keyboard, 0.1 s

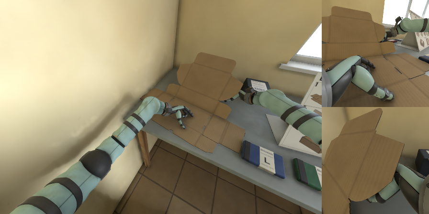R 350 408 492, -73 64 23, 31 1 95, 15, tips 17 20 91, 14 59 92, 5 36 63. L 140 445 354, 63 64 -43, -60 6 -80, 54, tips 18 8 103, 13 -81 106, 5 -37 62. Base. Head -3 30. Camera 455, 1 71 71, 100 -1 0

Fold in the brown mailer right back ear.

R> d15 r2 s6 k2 e3 l5 L> x15
